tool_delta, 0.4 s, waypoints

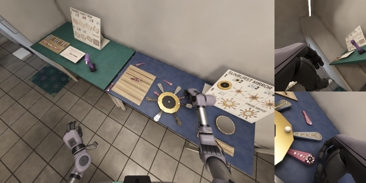R 447 782 302, 0 100 0, -9 0 100, 3, tips 16 33 108, 22 60 110, 5 43 74, -11 40 66, -27 38 60. L -400 643 42, -44 64 63, 37 77 -53, 34, tips 15 -22 125, 23 -72 125, 5 -72 125, -11 -40 66, -27 -38 59. Base. Head 0 66. Camera 786, 0 91 41, 100 0 0

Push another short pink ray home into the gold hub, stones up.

R501501511500499500501t500500500i501501500m500500500r500500500l500500500 L500500500500500500501t500501500i500500500r500500500l500500499 B500500500
